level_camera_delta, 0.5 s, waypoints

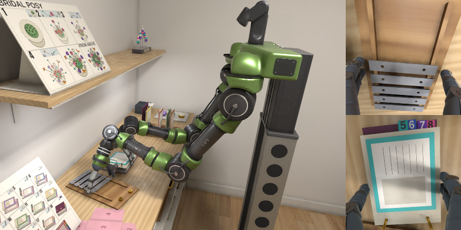R -243 728 1182, 1 99 11, 98 2 -20, 126, tips 0 -72 146, 12 72 146, -12 72 147. L -288 728 973, -6 100 2, -45 0 -89, 126, tips 0 79 144, 12 -78 145, -12 -78 144. Base. Camera 760, 2 36 93, 100 -6 0

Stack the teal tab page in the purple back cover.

R500508500500500500486t500506502i500496501m500495502 L500508500500500500500t500497501i500504501m500504501 B500500500
